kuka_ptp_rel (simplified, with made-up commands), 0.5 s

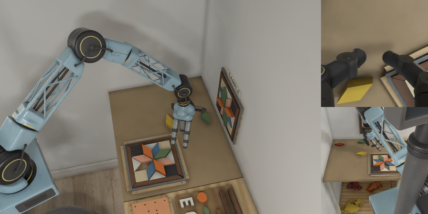R joints -20 57 -29 87 30 40 121, 834 -19 72, 7 -9 -99, -78 -63 0, 24, tips 0 -25 176, 30 125 157, 0 22 178, -30 125 157. Torso joints 580. Base. Camera 255 -829 1376, 31 58 -76, 86 -51 -4

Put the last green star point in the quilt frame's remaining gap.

PTP_REL {A1 -5.33, A2 13.71, A3 -11.99, A4 -22.71, A5 -0.44, A6 12.69, A7 29.31}
GRIP(23.8)
